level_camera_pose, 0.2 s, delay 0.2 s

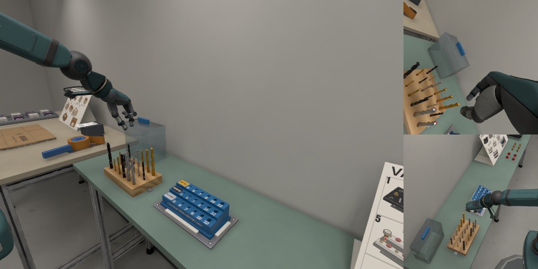R -257 199 661, 27 96 -2, 34 -8 94, 8, tips 15 30 124, 16 63 125, 6 44 74. Base. Camera 460, 1 33 94, 100 -2 0
R436550415527596498534492594008t500500500i500500500m500500500 B500500500

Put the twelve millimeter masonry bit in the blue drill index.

R431570414527596498532493594008i500501500
